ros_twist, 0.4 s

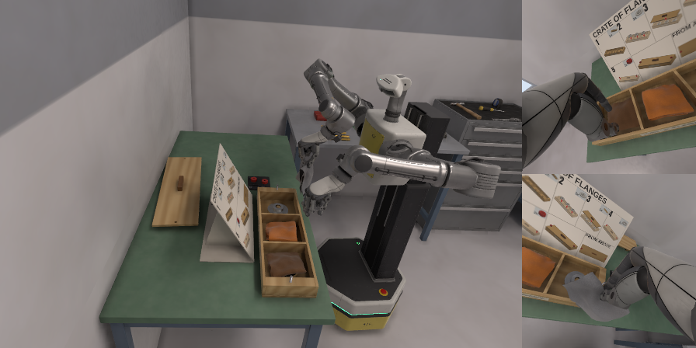R 469 184 233, -1 0 -100, 94 -34 -1, 0, tips 17 39 135, 18 55 136, 7 49 68, -11 47 60. L 503 478 212, 0 0 -100, -98 -18 0, 14, tips 15 -29 134, 16 -72 135, 7 -47 80, -11 -43 71. Base. Camera 815 1331 866, -12 -85 -51, -99 10 7

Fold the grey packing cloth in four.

right_twist: {linear: {x: 0.000, y: 0.000, z: -0.001}, angular: {x: 0.00, y: 0.00, z: 0.00}}
right_gripper: {position: 0.000}
right_thumb: {thumb_x: 0.000, thumb_y: 0.000, thumb_z: 0.000}
right_index: {index_x: 0.000, index_y: 0.000, index_z: 0.000}
right_middle: {middle_x: 0.000, middle_y: 0.000, middle_z: 0.000}
right_ring: {ring_x: 0.000, ring_y: 0.000, ring_z: 0.000}
left_twist: {linear: {x: 0.000, y: 0.002, z: -0.001}, angular: {x: -0.01, y: 0.00, z: 0.01}}
left_gripper: {position: 0.014}
left_thumb: {thumb_x: 0.000, thumb_y: 0.000, thumb_z: 0.000}
left_index: {index_x: 0.000, index_y: 0.000, index_z: 0.000}
left_middle: {middle_x: 0.000, middle_y: 0.000, middle_z: 0.000}
left_ring: {ring_x: 0.000, ring_y: 0.000, ring_z: 0.000}
cmd_vel: {linear: {x: 0.000, y: -0.101}, angular: {z: 0.004}}
